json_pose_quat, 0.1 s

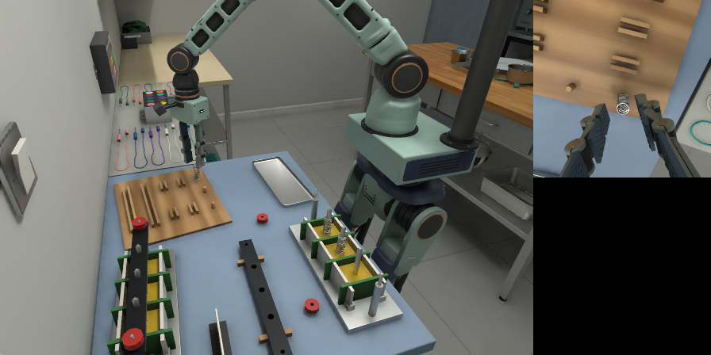R 543 -171 81, 1 2 -100, 59 -81 -1, 36. Base. Camera 615 760 586, -25 -81 -53, -96 30 1
{"arm": {"position": [0.543, -0.171, 0.081], "rotation": [0.006, -0.951, -0.310, -0.008], "gripper": 0.036}, "base": [0.000, 0.000, 0.000]}

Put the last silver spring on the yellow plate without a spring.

{"arm": {"position": [0.542, -0.172, 0.073], "rotation": [0.005, -0.951, -0.310, -0.008]}}
